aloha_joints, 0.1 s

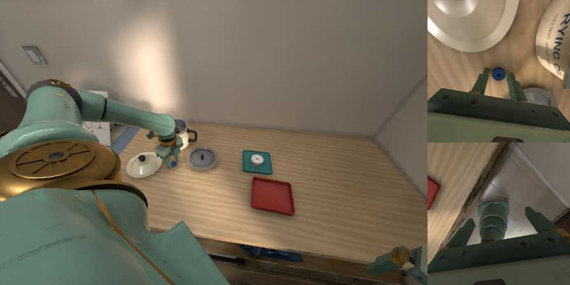R joints 104 41 -103 122 -117 96 -130, 382 -152 190, 0 0 -100, 0 -100 0, 110. L joints 78 92 -109 99 102 -64 129, 298 546 18, -1 0 -100, 97 23 -1, 40. Torso joints 383. Base. Head 48 42. Camera 107 62 577, 50 55 -67, 74 -67 0
[1.354, 1.598, -1.904, 1.724, 1.773, -1.109, 2.258, 0.36, 1.811, 0.720, -1.800, 2.127, -2.048, 1.681, -2.261, 1.00, 0.383, 0.000, 0.000, 0.000, 0.836, 0.731]

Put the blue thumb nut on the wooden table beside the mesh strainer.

[1.354, 1.597, -1.905, 1.723, 1.772, -1.108, 2.258, 0.35, 1.811, 0.720, -1.800, 2.126, -2.048, 1.681, -2.261, 1.00, 0.383, 0.000, 0.000, 0.000, 0.834, 0.732]
